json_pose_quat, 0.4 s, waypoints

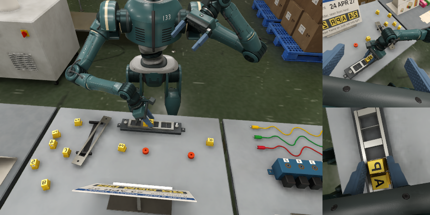R 425 -13 50, 4 46 -88, 100 -10 0, 38. L 342 121 429, 47 -67 -58, -80 -60 5, 110. Base. Camera 1100 9 822, -71 3 -71, 2 100 2
{"right": {"position": [0.425, -0.013, 0.050], "rotation": [0.163, -0.720, -0.652, -0.177], "gripper": 0.038}, "left": {"position": [0.342, 0.121, 0.429], "rotation": [0.225, 0.800, -0.386, 0.402], "gripper": 0.110}, "base": [0.000, 0.000, 0.000]}

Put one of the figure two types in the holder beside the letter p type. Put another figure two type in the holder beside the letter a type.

{"right": {"position": [0.425, -0.022, 0.083], "rotation": [0.162, -0.720, -0.651, -0.178]}, "left": {"position": [0.362, 0.095, 0.395], "gripper": 0.065}, "base": [0.001, 0.000, -0.001]}
